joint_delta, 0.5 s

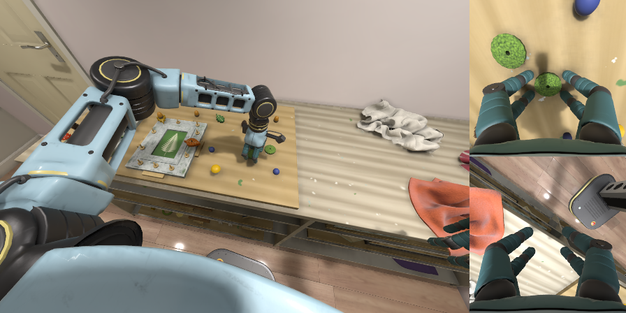R joints 129 106 -113 130 -88 107 75, 312 -401 969, 0 0 -100, -68 74 0, 42, tips 19 -29 131, 19 29 131, -19 29 131, -19 -29 131. L joints 99 22 -110 88 100 -74 55, 494 67 873, 0 0 -100, -99 13 0, 41, tips 19 29 131, 19 -28 131, -19 -29 131, -19 29 131. Torso joints 651. Base. Head 18 53. Camera 123 21 1343, 57 19 -80, 31 -95 0

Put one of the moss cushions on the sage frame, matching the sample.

R500499500500500500500501t500499500i500500500m500500500r500500500 L500500500500500500499475t500487498i500518497m500518497r500481497
